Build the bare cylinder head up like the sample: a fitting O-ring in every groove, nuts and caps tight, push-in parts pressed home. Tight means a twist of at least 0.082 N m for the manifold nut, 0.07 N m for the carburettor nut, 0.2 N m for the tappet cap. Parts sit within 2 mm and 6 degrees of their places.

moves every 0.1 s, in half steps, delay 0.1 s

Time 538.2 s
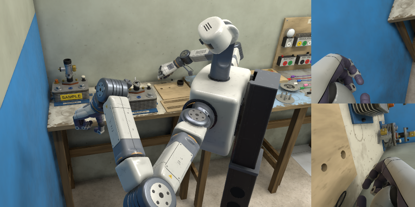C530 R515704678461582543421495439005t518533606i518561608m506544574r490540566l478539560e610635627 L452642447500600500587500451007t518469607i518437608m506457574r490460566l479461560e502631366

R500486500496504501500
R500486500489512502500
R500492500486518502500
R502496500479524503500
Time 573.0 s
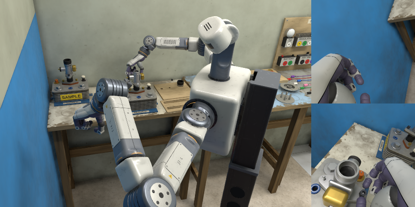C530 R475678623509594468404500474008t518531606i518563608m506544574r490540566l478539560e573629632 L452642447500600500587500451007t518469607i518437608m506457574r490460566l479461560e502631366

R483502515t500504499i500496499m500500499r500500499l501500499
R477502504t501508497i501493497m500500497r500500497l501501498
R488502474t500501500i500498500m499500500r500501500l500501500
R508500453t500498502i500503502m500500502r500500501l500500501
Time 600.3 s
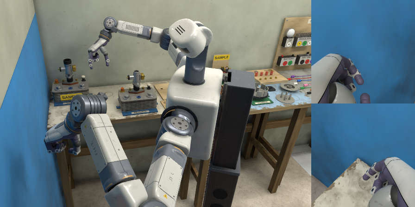C530 R432649601515596475413501451046t515504625i515587625m506543574r490540566l479539559e526619623 L437642419500600500595500468007t518469607i518437608m506457574r490460566l479461560e501631349

R578530564521504506500t500512500i500488500
R582538567523504506500t500511500i500488500
R584540567523504508500t500509500i500488500
R586540568523506508500t500509500i500494500
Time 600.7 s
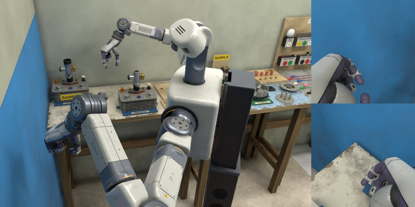C530 R446654613511599487411504454026t515517625i515574626m506543574r490540566l479539559e540623625 L438642419500600500595500467007t518469607i518437608m506457574r490460566l479461560e501631349

R585540569523506508500t500509500i500495500
R585542569523504506500t501509498i501489497m500500499r500500499l500500499
R584542567523504506500t500503500i500497500m500500501r500500501l500499500
R584542567523506508500t501510497i501490497m500500499r500500499l500500499
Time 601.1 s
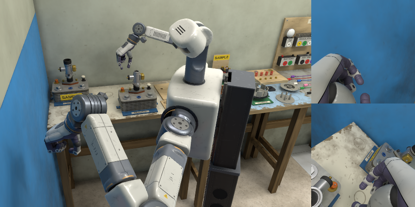C530 R465663629504600505409506458008t516530624i516561624m506543573r490540566l479539559e564632624 L438642419500600500595500468007t518469607i518437608m506457574r490460566l479461560e501631349

R579538562523506508500t499498501i499503501m500500501r500500501l500500501e581538475
R552524541t499498501i499504501
R521512518506500501500
hold
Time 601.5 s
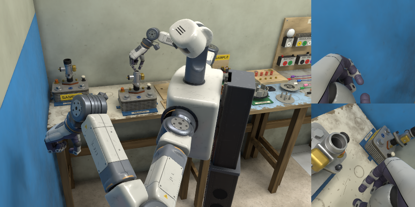C530 R478670640500599517408507462007t515530624i515562625m506543574r490540566l479539560e575637621 L438642419500600500595500468007t518469607i518437608m506457574r490460566l479461560e501631349

hold
hold
hold
Re504490501
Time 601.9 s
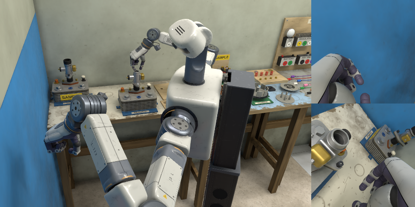C530 R478670640500598518408507462010t515529625i515564626m506543575r490540566l479539560e575637621 L438642419500600500595500468007t518469607i518437608m506457574r490460566l479461560e501631349

hold
Re504480499 Le500502500
hold
Re504478499 Le500504500
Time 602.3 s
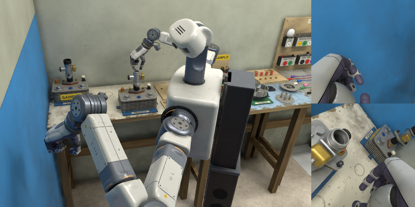C530 R478670640500598518408507462010t515529625i515564626m506543575r490540566l479539560e575635621 L438642419500600500595500468007t518469607i518437608m506457574r490460566l479461560e501631349

hold
Re504478499 Le500502500
Re503478496
Re503478496
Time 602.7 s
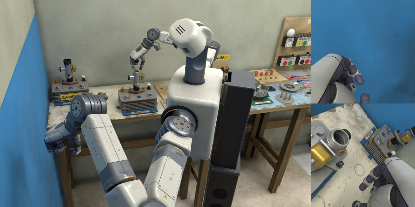C530 R478670640500598518408507462010t515529625i515564626m506543575r490540566l479539560e576631621 L438642419500600500595500467007t518469607i518437608m506457574r490460566l479461560e501632349

Re503478496
Re501478494 Le502498498
Re503474496
Re503474496
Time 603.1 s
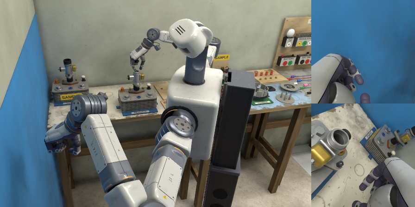C530 R478670640501598518408507462010t515529625i515564626m506543575r490540566l479539560e576626621 L438642419500600500595500468007t518469607i518437608m506457574r490460566l479461560e501632349

Re503476496
Re501472496
Re499466496
Re499462494
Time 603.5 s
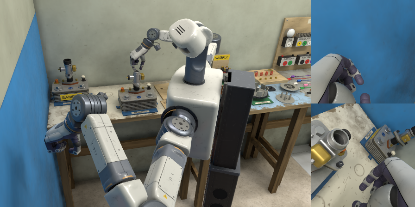C530 R478670640500598518408507462010t515529625i515564626m506543575r490540566l479539560e576621620 L438642419500600500595500468007t518469607i518437608m506457574r490460566l479461560e501631349

Re497460493
Re493458493
Re496452489
Re492450488
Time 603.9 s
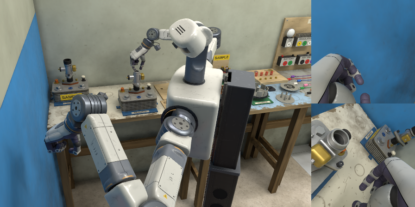C530 R478670640501598518408508462010t515529625i515564626m506543575r490540566l479539560e576613619 L438642419500600500595500468007t518469607i518437608m506457574r490460566l479461560e501631349

Re488448488
Re484448487
Re482446485
Re480450484
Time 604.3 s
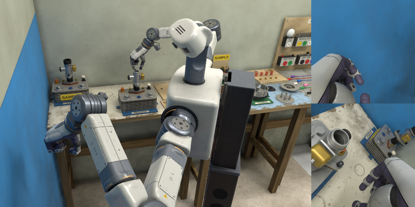C530 R478670640501598518408507462010t515529625i515564626m506543575r490540566l479539560e573603616 L438642419500600500595500468007t518469607i518437608m506457574r490460566l479461560e501631349

hold
hold
hold
hold
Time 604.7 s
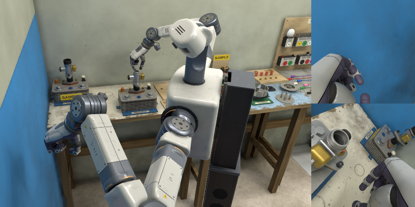C530 R478670640501598518408507462010t515529625i515564626m506543575r490540566l479539560e571596614 L438642419500600500595500468007t518469607i518437608m506457574r490460566l479461560e501631349

R534516526510502504500e524496490
R566532554519504507500e546498481
R586542568523506510500e558506480
R588542568523506510500e556514481
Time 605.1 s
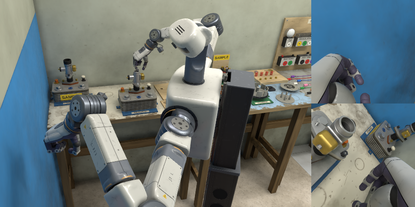C530 R484673646499597524407508463010t515529625i515564626m506543575r490540567l479539560e575596613 L437642419500600500595500467007t518469607i518437608m506457574r490460566l479461560e501631349

R587544570523504510500e554520483
R585544569523504510500
R585544569523504510500
R586542568523506508500e559556486
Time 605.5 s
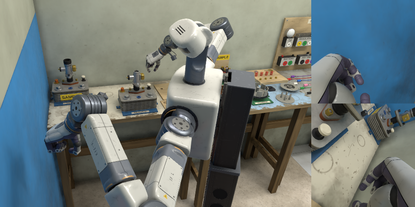C530 R501681660492592539406506468010t515529625i515564626m506543575r490540567l479539560e587600609 L438642419500600500595500467007t518469607i518437608m506457574r490460566l479461560e501631349

R585544569523506508500
R586544568523504510500
R584544567523504510500
R580544565523504510500
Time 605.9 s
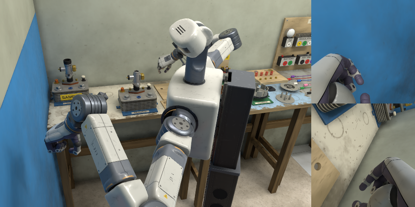C530 R518690675487584553404504471010t515529625i515564626m506543575r490540567l479539560e598613606 L438642419500600500595500468007t518469607i518437608m506457574r490460566l479461560e501631349

R569544557519504509500
R555544544515502509500e527590482 Le500500500
R534542528511502506500e519582481
R518536513510502504500
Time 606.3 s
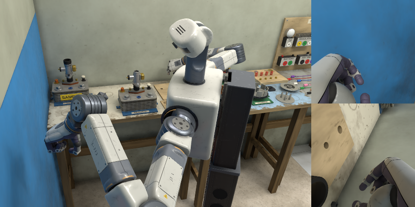C530 R533700688483574565403500474010t515529625i515564626m506543575r490540567l479539560e607635601 L438642419500600500595500468007t518469607i518437608m506457574r490460566l479461560e501631349

R507520505
hold
hold
hold
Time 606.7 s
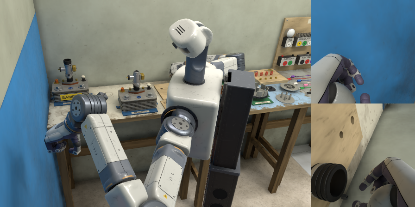C530 R535703689482572567403500475010t515529625i515564626m506543575r490540567l479539560e607639601 L438642419500600500595500468007t518469607i518437608m506457574r490460566l479461560e501631349

R498500500
R498504502500504500500t500502500i500498500
R497510504500508500500
R495518507500516500500
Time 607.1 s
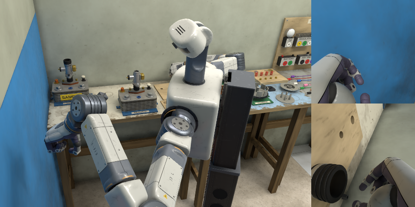C530 R535704689484572567403500476009t515530625i515564626m506543575r490540567l479539560e607638601 L438642419500600500595500468007t518469607i518437608m506457574r490460566l479461560e501631349

R492526513500524500500
R491528517502524500500
R495528517502518500500
R497522516502510500500
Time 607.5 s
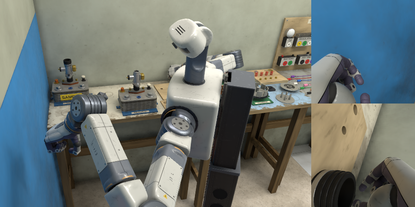C530 R534709692493572570400500491007t515531625i515563626m506543574r490540567l479539560e604637603 L438642419500600500595500468007t518469607i518437608m506457574r490460566l479461560e501631349

R498516514
R498510510
hold
R502502502i500502500
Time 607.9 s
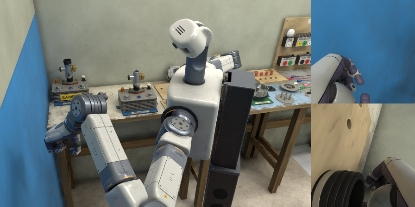C530 R533711694495571570400500493007t515531625i515561625m506543574r490540567l479539560e602639605 L438642419500600500595500468007t518469607i518437608m506457574r490460566l479461560e501631349

hold
hold
R502504502i499502501
Rt500507500i500498501
Ri500497501
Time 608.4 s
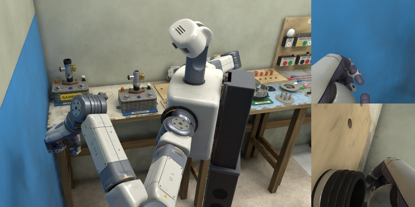C530 R533712694495571570400500493007t515531625i516562625m506543575r490540567l479539560e602639605 L438642419500600500595500468007t518469607i518437608m506457574r490460566l479461560e501631349

R499502504t500507499i500495500
Rt500503499i500497499
Rt501506498i501494498m500500499r500500499l500500499
Rt502511496i502490496m500500497r500500497l501500497
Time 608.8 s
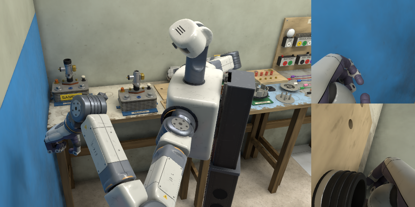C530 R533712694495571570400500493001t515536625i516559626m506543575r490540566l479539560e602639605 L438642419500600500595500468007t518469607i518437608m506457574r490460566l479461560e501631349

Rt502514495i502487495
Rm500500497r500500497
Ri502488496m500500497r500500497l501500497
Rm500500497r500500497
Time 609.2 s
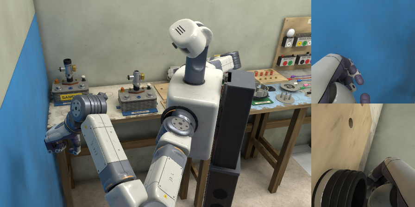C530 R533712694495571570400500493000t515537624i516558625m506544571r490540563l479539557e602639605 L438642419500600500595500468007t518469607i518437608m506457574r490460566l479461560e501631349

Rm500500497r500500497
Rm500500497r500500497l500500498
R500498500
R500492498m500500497r500501497l500501498
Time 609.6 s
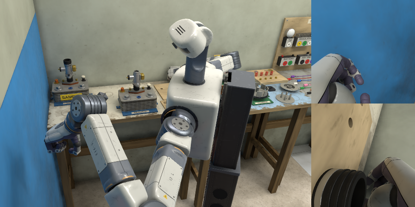C530 R533712694495571570400500494000t515537624i516558625m507544568r490540560l479539554e602639605 L438642419500600500595500468007t518469607i518437608m506457574r490460566l479461560e501631349

R501482494t502510497i501490497m500500497
R502472488t501506498i500493498m500500497l500501499
R503466484t501505499i500494499m500501499r499502500l500501499
R505464485l500501500
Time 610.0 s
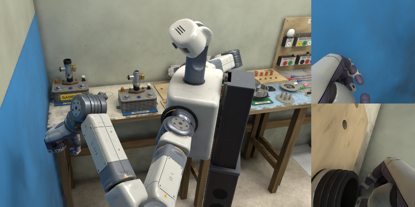C530 R534709693495571570400500494000t515537624i516559625m507544564r491540557l479540552e603636605 L438642419500600500595500468007t518469607i518437608m506457574r490460566l479461560e501631349

R504474489i501494498m500500501l500500501
R501486494m500500502r500500501
hold
hold
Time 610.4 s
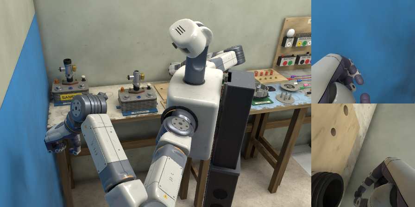C530 R534703691496571570400500494000t515536625i516558625m507544565r490542558l478541553e605631603 L438642419500600500595500468007t518469607i518437608m506457574r490460566l479461560e501631349

hold
R499488496498496500500
R494474489498494500500
R486462475498490500500
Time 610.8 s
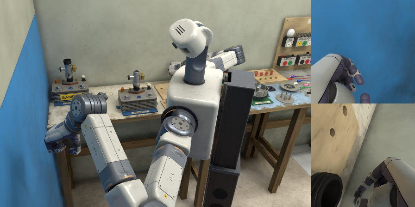C530 R534703690495572570400500493000t515536625i516558625m507545566r490542558l478541553e605631603 L438642419500600500595500468007t518469607i518437608m506457574r490460566l479461560e501631349

R475454457496488499500e506458491
R466450439496484501500e509450485
R454450423494480501500e509446481
R451450417494480501500t502508498e510452479
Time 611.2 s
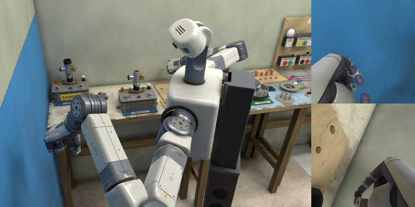C530 R529694682489573567401500485000t515536625i516558625m507545566r490542558l478541553e607623601 L438642419500600500595500468007t518469607i518437608m506457574r490460566l479461560e501631349

R448450412494478499500t502509497i501493498m500500499
R450450412496478501500t502510497i501492497m500500498r500501499l500501499
R448450414498478502500t502511497i502490497r500501498
R448450414498478502500t502512496i502489496m500500498
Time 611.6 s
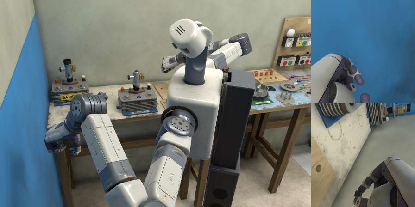C530 R519684665480575562405499470000t515537624i516558625m507545565r490542558l478541553e608613596 L438642419500600500595500468007t518469607i518437608m506457574r490460566l479461560e501631349

R450450414498478502500t502510497i502490497r500501498l500500499e500466486
R450450412497478504500t501511496i501489496e496466487
R450452412497478504500t502513496i502487496e496472489
R448452412498478502500
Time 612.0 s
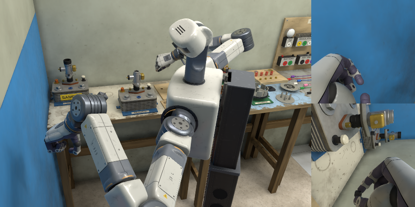C530 R508674647470576558410497456000t515537624i516558625m507545563r490543556l478541551e608606593 L438642419500600500595500468007t518469607i518437608m506457574r490460566l479461560e501631349

R448450414500478502500t502511496i502489496
R448450414499478504500t502512496i501488496
R448452414501476504500i501488495
R448454412501476504500t502512496i502489496
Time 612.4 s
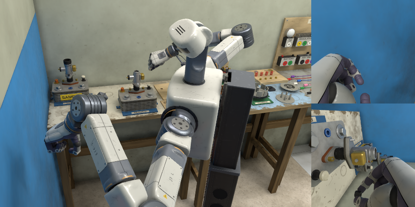C530 R497664629460576552418496443000t515537624i516558625m507545563r490543556l478541551e607601592 L438642419500600500595500468007t518469607i518437608m506457574r490460566l479461560e501631349

R448460412501478504500t502513496i502488496
R448480414501480506500t502512496i502489496
R449504420503478507500t502510497i501491497
R464540449503480507500t502511496i502489496
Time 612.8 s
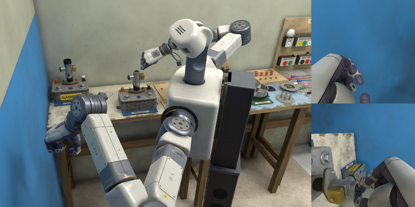C530 R486656611451574546428495431000t515537624i516558625m507545563r490543556l478541551e603597594 L438642419500600500595500468007t518469607i518437608m506457574r490460566l479461560e501631349

R483564483503484505500t501508498i501493498
R495566503501488504500t501506498i500495498m500500501r500500501
R501552506502490502500m500500502r500499502l501500501
R502534502
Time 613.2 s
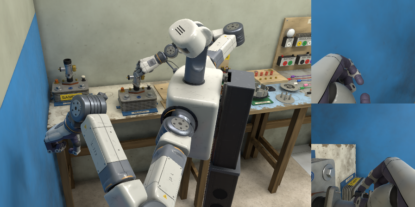C530 R481666604443571541437494423000t515537625i516558625m507545563r490543556l478541551e599604602 L438642419500600500595500467007t518469607i518437608m506457574r490460566l479461560e501631349

R500520500t501506498l501499502
hold
R500502500
hold
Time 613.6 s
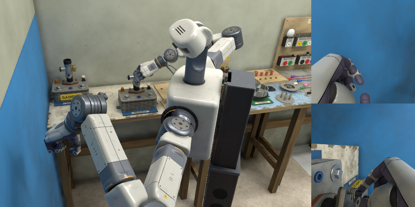C530 R481671605442570540439494421000t515537624i516559625m507544565r490542558l479541553e599608604 L438642419500600500595500468007t518469607i518437608m506457574r490460566l479461560e501631349

hold
hold
R500502500502500498500
R500504500507500493500
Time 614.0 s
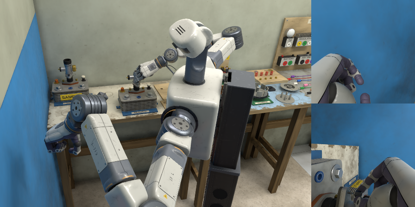C530 R481671605442571540438494421000t515537624i516559625m507544565r490542558l479540553e599608604 L438642419500600500595500468007t518469607i518437608m506457574r490460566l479461560e501631349

R500506498507500493500
R500508498
R500510500
R502510500
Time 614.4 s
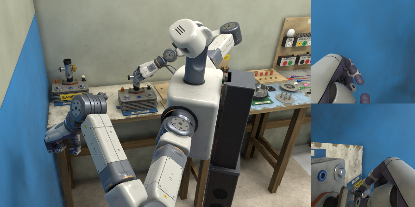C530 R481672604444571543438499421000t515537624i516559625m507544565r490542558l479540553e596603604 L438642419500600500595500468007t518469607i518437608m506457574r490460566l479461560e501631349

R500510500
R500510500
R500508500
hold
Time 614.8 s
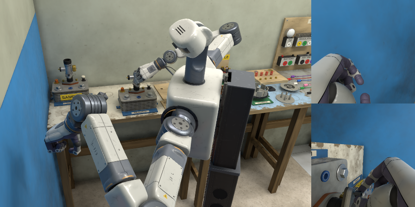C530 R481674605444571543438499421000t515537624i516559625m507545565r490542558l479540553e595604605 L438642419500600500595500468007t518469607i518437608m506457574r490460566l479461560e501631349

Rt500505499m500500501
R502502500500500498500r500500501
hold
R500500500t501506498i501493498
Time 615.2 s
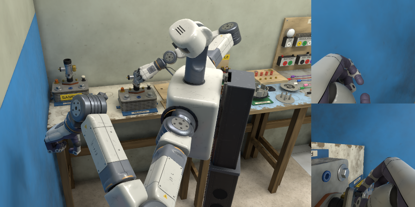C530 R481675605444571543438499421000t514537624i516559625m507544566r490542559l479540553e595603605 L438642419500600500595500468007t518469607i518437608m506457574r490460566l479461560e501631349

Rt501507498i501491498r500500499l500501499
Rt502508497i502490497m500500499r500500498
Rt501505498i501494498
Rt500501499i500498499r500500501l500499500
Rt500499500i500502500m500500501l500499501
Rt500497500i500504500
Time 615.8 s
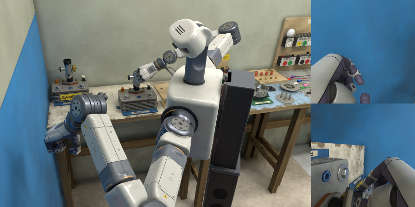C530 R481674605445571543438500421001t515536624i516559625m507545565r490542558l478541553e595603605 L438642419500600500595500468007t518469607i518437608m506457574r490460566l479461560e501631349

Rt500497500
Rt500497500
R500498500t500497500i499500500m500499503r500500502l500500502
R505492497m500499505l500500503
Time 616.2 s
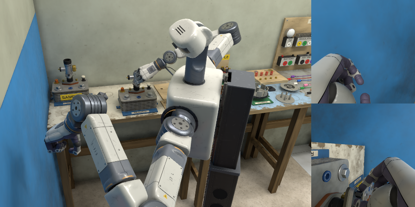C530 R481675605445571543438500421005t514533624i516563625m507544566r490542559l478540553e595603605 L438642419500600500595500468007t518469607i518437608m506457574r490460566l479461560e501631349

R509484493m499499505l500500503
R512476490m499500505r500500502l500500503
R512474490m500500502
R510484492m500500502r500500502
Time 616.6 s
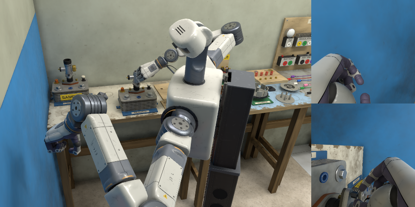C530 R484670603445571543438500421006t514532624i515563625m506543573r490542562l478540557e598602601 L438642419500600500595500468007t518469607i518437608m506457574r490460566l479461560e501631349

Rm500500502r500500502l501500501
hold
R500500502
Rr500499501l500499501
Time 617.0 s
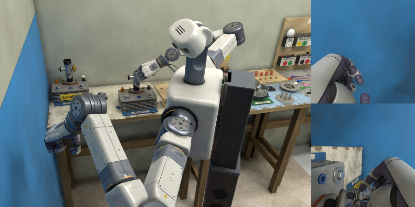C530 R484670602445571543438500421006t514532624i515562625m506543574r490542564l479540558e599602601 L438642419500600500595500468007t518469607i518437608m506457574r490460566l479461560e501631349

hold
R500490500
R500474500r500499501e506490489
R500452500
R500434500r500499501
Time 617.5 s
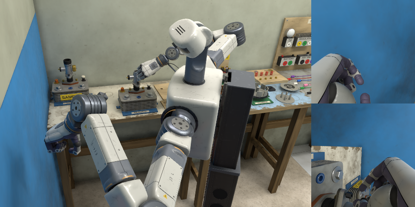C530 R484667603445571543438500421006t514532624i515562625m506543574r490541565l478539559e600601600 L438642419500600500595500468007t518469607i518437608m506457574r490460566l479461560e501631349

R500430500
R500440500
R500460500
hold
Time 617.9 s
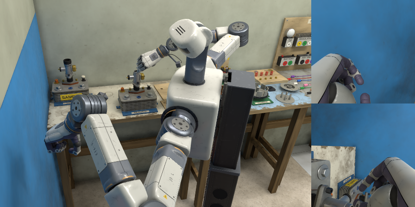C530 R484655602445571543438500421006t514532624i515562625m506543574r490540566l478539559e603601596 L438642419500600500595500468007t518469607i518437608m506457574r490460566l479461560e501631349

hold
hold
B497498496
B488494486
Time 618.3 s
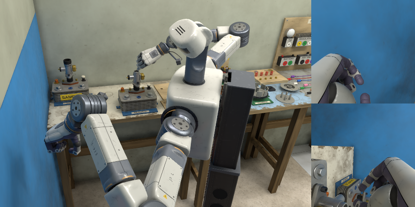C530 R485652603445571543438500422006t514532624i515562625m506543574r490540566l478539559e605601596 L438642420500600500594500467007t518469607i518437608m506457574r490460566l479461560e501631349

B476487472
R508498501 B464479459
B456473448
B452468442
